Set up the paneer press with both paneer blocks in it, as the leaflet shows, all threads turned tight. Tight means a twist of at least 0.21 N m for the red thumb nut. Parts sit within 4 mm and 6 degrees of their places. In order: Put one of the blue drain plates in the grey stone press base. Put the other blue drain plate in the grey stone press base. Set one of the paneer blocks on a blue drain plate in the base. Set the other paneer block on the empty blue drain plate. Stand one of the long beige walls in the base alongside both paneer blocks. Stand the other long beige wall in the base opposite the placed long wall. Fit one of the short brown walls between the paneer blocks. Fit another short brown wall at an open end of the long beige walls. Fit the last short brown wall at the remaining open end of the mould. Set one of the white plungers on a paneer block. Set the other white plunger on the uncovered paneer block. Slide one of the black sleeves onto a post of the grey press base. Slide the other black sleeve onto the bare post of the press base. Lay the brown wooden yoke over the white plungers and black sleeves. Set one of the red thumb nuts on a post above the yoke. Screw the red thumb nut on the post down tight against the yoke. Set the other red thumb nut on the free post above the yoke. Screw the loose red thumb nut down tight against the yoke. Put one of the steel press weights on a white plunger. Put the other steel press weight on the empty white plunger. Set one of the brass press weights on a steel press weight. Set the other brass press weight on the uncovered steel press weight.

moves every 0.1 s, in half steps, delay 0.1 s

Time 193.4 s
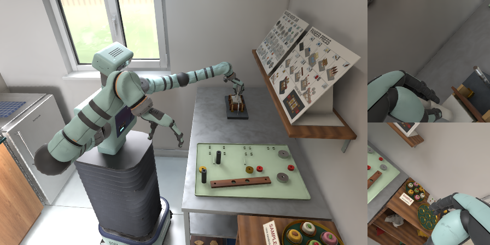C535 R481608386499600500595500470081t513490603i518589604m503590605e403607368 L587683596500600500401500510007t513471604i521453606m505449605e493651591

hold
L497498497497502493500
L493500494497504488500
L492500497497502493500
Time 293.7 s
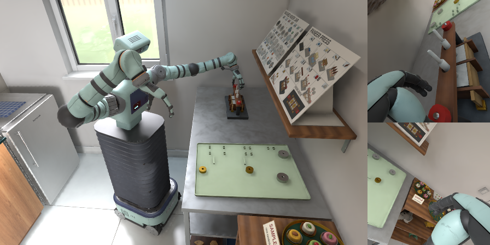C535 R474608428500600500589500454081t513490603i518589604m503590605e394607424 L594687631500600500444500583065t513500605i520423606m505423605e512655641

L520496496t498497500
L517496488t498495500
L511494480t498493500
L506494473t500491501
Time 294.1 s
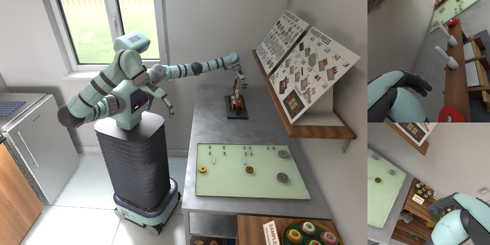C535 R474608428500600500589500454081t513490603i518589604m503590605e394607424 L599687630500600500444500583069t511504604i520423606m505423605e518651634

L497494473t503491501
L487494475t507492501
L477494482t511494501
L471496489t514498501
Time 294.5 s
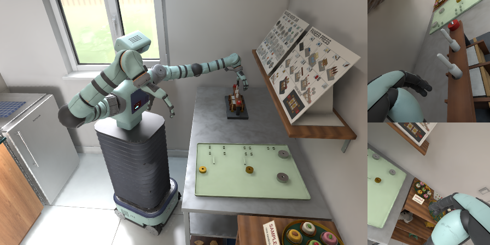C535 R474609428499600500589501454081t513490603i518589604m503590605e394607424 L599687625500600500445500583058t503493603i520423606m505423605e517653635

L470496500t515504501
L471498513t511508501
L478500520t506510500
L488500523t501509500
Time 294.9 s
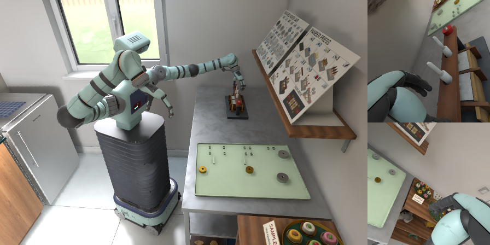C535 R473608427500600500589500454081t513490603i518589604m503590605e393607424 L593686625500600500444500583058t520493605i520423606m505423605e512657641

L499498522t496505500
L507496521t493502500
L513494514t493500500
L517496508t493498500
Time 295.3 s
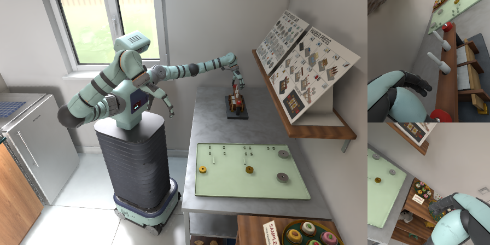C535 R474608428499600500589500454081t513490603i518589604m503590605e394607424 L594687630500600499444501583065t517501605i520423606m505423605e512656641

L519496498
L519496489t494496500
L516496482t496494500
L509496476t498493500
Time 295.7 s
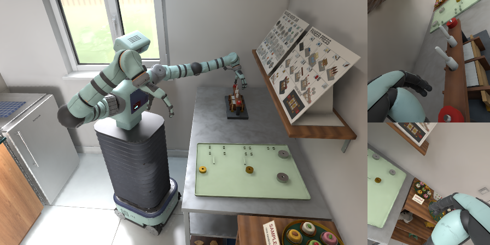C535 R474608428500600500589500454081t513490603i518589604m503590605e394607424 L598687630500600499444500583068t510503604i520423606m505423605e517651635

L500494474t501492500
L491494474t505492501
L480496480t508494501
L472496486t511497502
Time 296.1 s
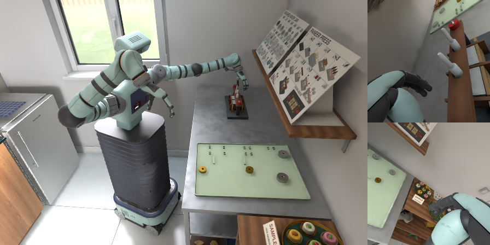C535 R474608428499600500589501454081t513490603i518589604m503590605e394607424 L599687625500600500445500583060t503495603i520423606m505423605e518653634

L470496496t514502502
L469496505t515508501
L476498515t511512500
L484500522t505514499
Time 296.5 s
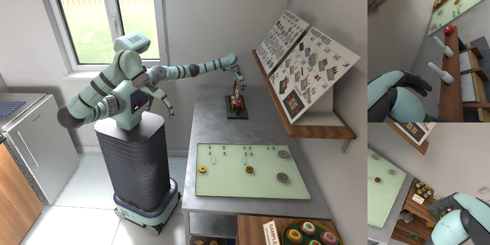C535 R473609427500600500589500454081t513490603i518589604m503590605e393607424 L594686624500600500444500583054t517489605i520423606m505423605e513657641

L493500525t500511499
L503498523t496505500
L512496517t494500500
L515496509t494498500
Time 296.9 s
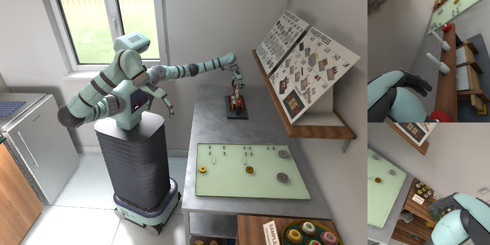C535 R474608428499600500589500454081t513490603i518589604m503590605e394607424 L594687630500600499444501583066t518501604i520423606m505423605e512656642

L518496501
L519496494t496496501
L515496485t497495501
L512496477t498493501
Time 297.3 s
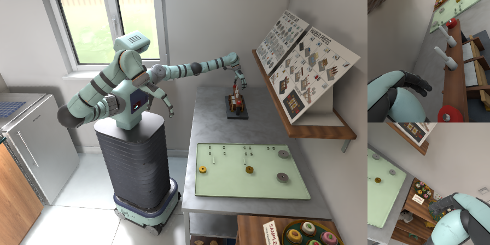C535 R474608428500600500589500454081t513490603i518589604m503590605e394607424 L598687630500600499444500583069t512504604i520423606m505423605e517652635

L504494474t500491501
L495494474t503490501
L485494476t508490501
L478494479t511492501
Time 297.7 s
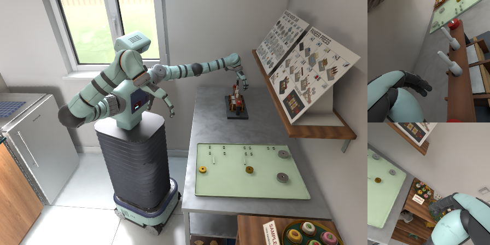C535 R474608428499600500589501454081t513490603i518589604m503590605e394607424 L599687626500600500445500583063t503498603i520423606m505423605e518652634

L473496477t514497501
L470496476t515503501
L465496495t507506501
L463498516t499506500
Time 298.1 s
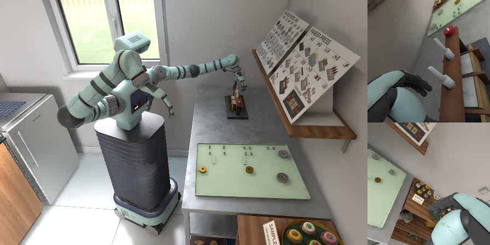C535 R473608427500600500589500454081t513490603i518589604m503590605e393607424 L594686622500600500444500583057t516492604i520423606m505423605e513657640

L474500531t496505500
L487498541
L497496549
L504498550
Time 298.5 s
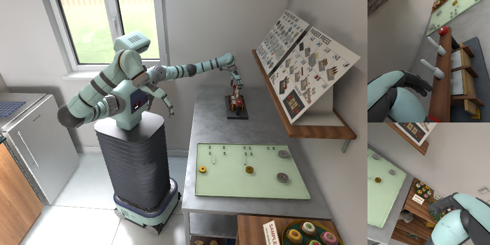C535 R474608428499600500589500454081t513490603i518589604m503590605e394607424 L590687629500600500444501583063t513498605i520423606m505423605e508658646

L505496531
hold
hold
L496496500
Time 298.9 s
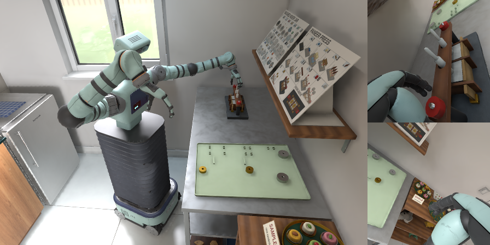C535 R474608428499600500589500454081t513490603i518589604m503590605e394607423 L591687635500600499444501583063t513498605i520423606m505423605e510656644

hold
L497496499500494500500t500498500i500502500m500503500
L498496501500460500500t500492500i500507500m500508500
L496496502500424500500t500489500i500511500m500512500
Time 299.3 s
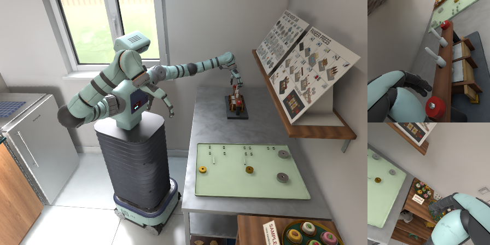C535 R474608428499600500589500454081t513490603i518589604m503590605e394607424 L591687635500600500439500579061t513497605i520424606m505424605e509656645

L496496500500412500500t500489500i500511500m500512500
L495496498499410498500t500490500i500511500m500512500
L497496497499408498500t500490500i500512500m500512500
L498496496498410501500t499490500i500508500m500505500
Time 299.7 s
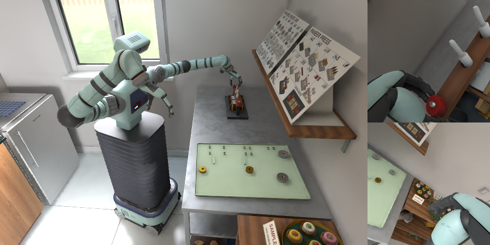C535 R473608428500600500589500454081t513490603i518589604m503590605e394607424 L591687635500600501401500515030t513483605i520439606m505441606e497652658

L499496498498410501500t500499499i500502499m500502499
L496496502499414498500t501488496i499507497m500507496
L496494502499446498500t504474490i498514496m499514494
Lt505465483i498519493m499519491
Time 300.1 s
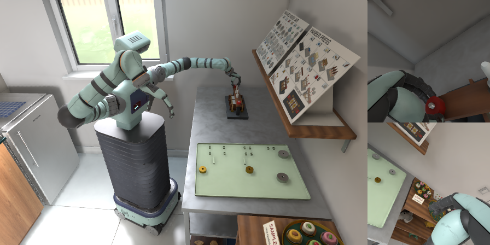C535 R474609427499600500589501454081t513490603i518589604m503590605e394607423 L591687635500600500408500461023t513478604i520442605m505442605e500648656

L496494502500496500500
Lt505463481i497521492m499521491
hold
Lt504465483i496520493m501519492
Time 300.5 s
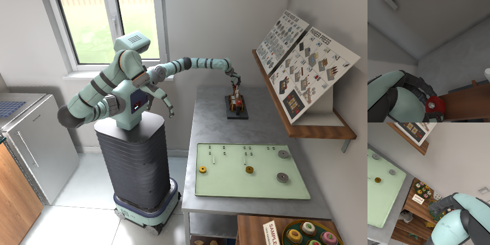C535 R474608428500600500589500454081t513490603i518589604m503590605e394607424 L591687635500600500410500457020t513477604i521443605m501446604e501648655

Lt503468485i497519494m505514494
L496494502500506500500t501472488i498517494m504512495
L497496499500538500500t499479492i499513496m502509496
L497496499498572501500t498485495i498510497m501507497
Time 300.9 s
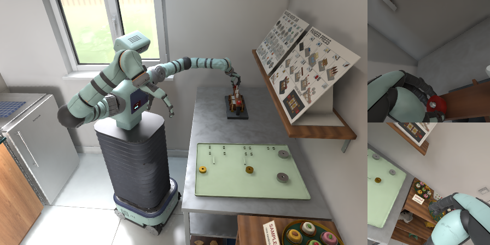C535 R474608428500600500589500454081t513490603i518589604m503590605e394607424 L591687635500600500407500463021t515477604i521443605m504445605e500648656

L496496500498586501500
L496496500499590498500t499484495i497511497m501509497e499534498
L497496499499590498500t499480493i497514496m501511496
L497496497500584500500t500478492i497515495m500512495
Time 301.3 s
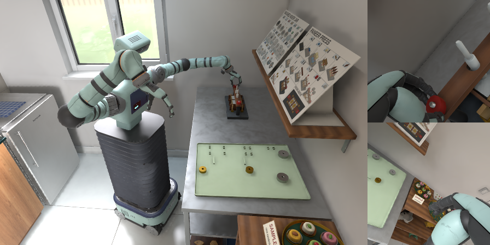C535 R474608428499600500589500454081t513490603i518589604m503590605e394607424 L591687635500600500404500527022t514478604i521442605m504444605e497651658

L494496496500552500500t499475491i498516495m500513495
Lt499474490i498517495
L495494498502504499500t498473489m501513494
Lt498474490
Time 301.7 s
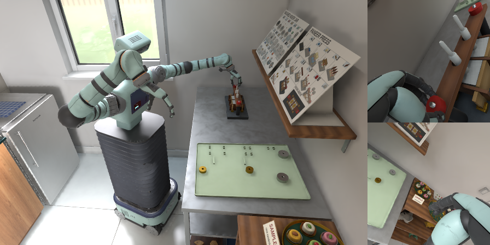C535 R474608428499600500589501454081t513490603i518589604m503590605e394607424 L591687635500600499417501556021t515477604i521443605m504445605e501655654

Lt498475491i497516495m501513495
Lt497477491i497515495m501512495
Lt497478492m501511495
L496496500501506502500t496479493i498514496m501510496
L496496500501530502500t496480493
L497496499502554499500
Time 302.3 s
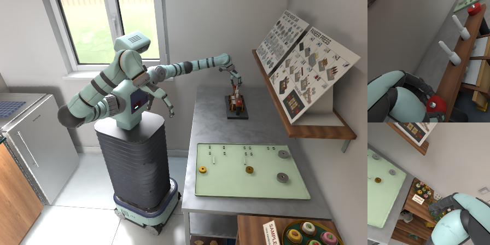C535 R474608428499600500589500454081t513490603i518589604m503590605e394607424 L591687635500600499418501557021t515478604i520443605m504445605e502655653

L497496497502542499500
L495496498t494481493m501509496
Lt493481494i498513496
Lt492482494m502508497
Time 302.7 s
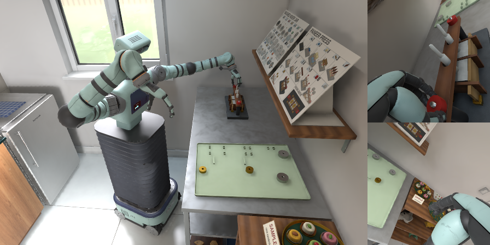C535 R474608428499600500589501454081t513490603i518589604m503590605e394607424 L592687635500600499435501576021t517478604i521443606m504446605e507655648

Lt495486496i498510498m501506498
Lt498495499i499503499m500502499
Lt503500500i500499500m499499500
L493498499t503501500i500499500m500498500
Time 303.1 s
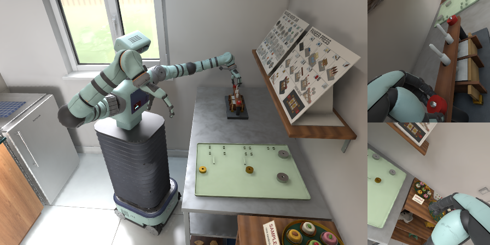C535 R474608428499600500589500454081t513490603i518589604m503590605e394607424 L592687635500600499435501576022t513478604i520442606m504446605e507655648

Lt502502500i500499500m500498500
Lt502502500i500498500m500498500
Lt501505500i500495500m500494500
Lt498510500i500490500m501487500
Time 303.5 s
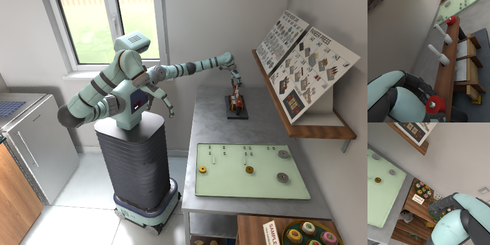C535 R474608428499600500589500454081t513490603i518589604m503590605e394607424 L591687635500600500436500577028t516481604i521439606m503442605e507655648

L497492499t497514500i500487499m502482499
L497480499t497513500i500489499m502486500
L495464498m501493500
L482444495i499497500
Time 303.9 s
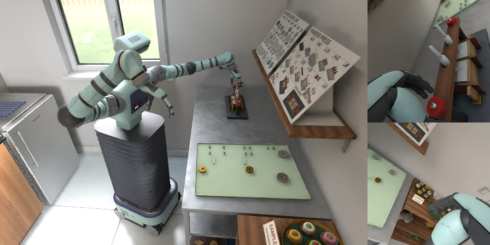C535 R474608428499600500589500454081t513490603i518589604m503590605e394607424 L591686635500600500436500577055t514494604i521427605m505426605e507655648

L469434489
L447442479
L428458470
L417476464
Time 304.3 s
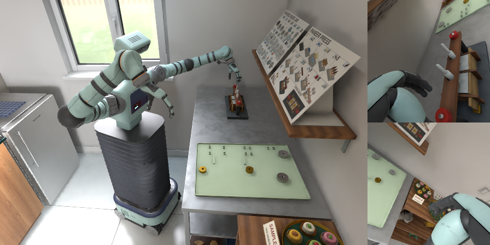C535 R474608428499600500589501454081t513490603i518589604m503590605e394607424 L585674633501600500436500577061t513498604i520424605m505424605e502650654

L416488462e442502543
L425500467
L441508474
L465504485
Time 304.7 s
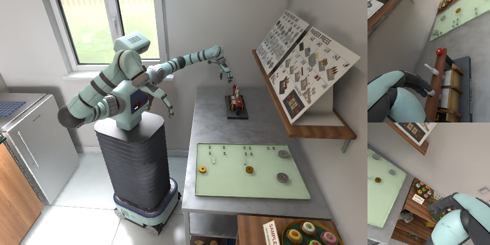C535 R473608428500600500589500454081t513490603i518589604m503590605e394607423 L568671625501600501436500576061t513498604i520424605m505424605e489650664

hold
hold
hold
hold
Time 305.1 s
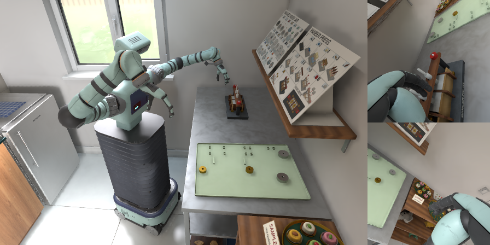C535 R474608428500600500589500454081t513490603i518589604m503590605e394607423 L564672623500600500436500577061t513498604i520424605m505424605e486651665

hold
L497498499
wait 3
B502498497
B508491487
B515482473
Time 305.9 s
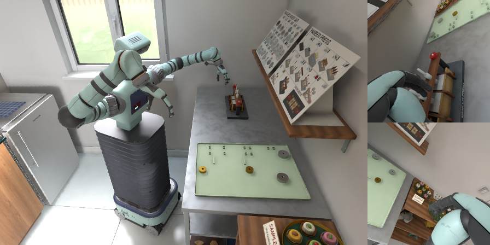C535 R473608427500600500589500454081t513490603i518589604m503590605e394607423 L564672622500600500436500577061t513498604i520424605m505424605e486651665

B523473459
B529465448
B534459439
B537455432
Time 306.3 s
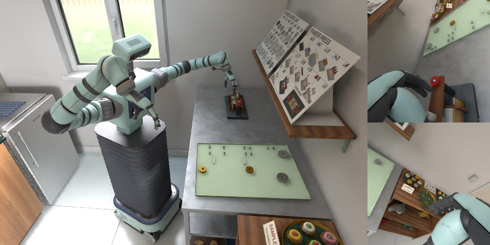C535 R461608407499600500582500443081t513490603i518589604m503590605e381608411 L574672589500600500446500584061t513498604i520424605m505424605e502651640

B538453429
B538452429
B537454432
B534459439
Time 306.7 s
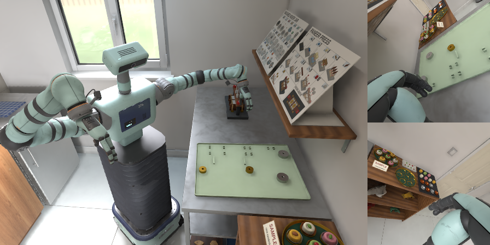C535 R433609372499600500568501427081t513490603i518589604m503590605e356607395 L583672526500600500465500594061t513498604i520424605m505424605e523651592

B529465448
B523472458
B516481471
B508491485
